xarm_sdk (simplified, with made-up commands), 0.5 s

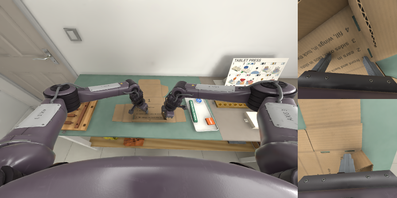R 450 -118 45, 8 10 -99, -100 1 -8, 0. L 512 55 16, 14 -10 -99, 58 81 0, 88. Base. Head 0 54. Camera 123 0 694, 58 0 -81, 0 -100 0
right.set_servo_cartesian([450.3, -118.3, 45.2, -175.4, 5.8, -89.9])
right.set_gripper_position(0)
left.set_servo_cartesian([511.9, 54.8, 16.1, 179.9, 9.7, 144.5])
left.set_gripper_position(683)
base.move(0.0, 0.0, 0.0)
head.move(0.0, 54.3)

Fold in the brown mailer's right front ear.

right.set_servo_cartesian([420.0, -70.4, 38.2, -179.9, 5.9, -90.4])
left.set_servo_cartesian([511.9, 55.8, 0.3, 179.7, 9.9, 144.4])
left.set_gripper_position(684)
